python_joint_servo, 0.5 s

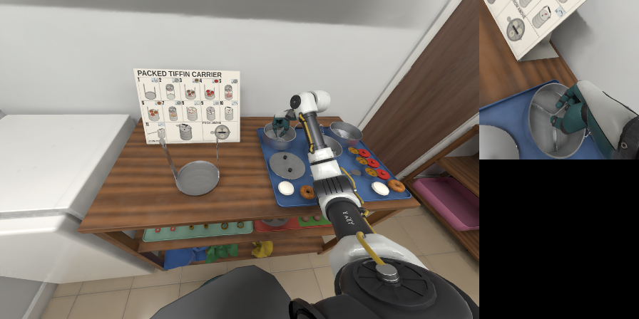R joints 47 41 81 48 -86 -15, 591 -481 53, -1 0 -100, 98 19 -1, 9, tips 15 29 124, 15 63 125, 6 44 74, -10 40 67, -22 39 60. Torso joints 233. Base. Head -25 40. Camera 136 -41 507, 60 -32 -74, -42 -91 6
arm.servo_j([0.816, 0.719, 1.413, 0.833, -1.508, -0.264])
arm.gripper.move(0.009)
arm.move_thumb(0.015, 0.029, 0.124)
arm.move_index(0.015, 0.063, 0.125)
arm.move_middle(0.006, 0.044, 0.074)
arm.move_ring(-0.010, 0.040, 0.067)
arm.move_little(-0.022, 0.039, 0.060)
torso.move(0.233)
base.move(0.000, 0.000, 0.000)
head.move(-0.439, 0.699)

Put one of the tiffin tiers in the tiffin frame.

arm.servo_j([0.772, 0.709, 1.397, 0.828, -1.452, -0.279])
arm.gripper.move(0.010)
arm.move_index(0.015, 0.064, 0.125)
arm.move_little(-0.021, 0.039, 0.060)
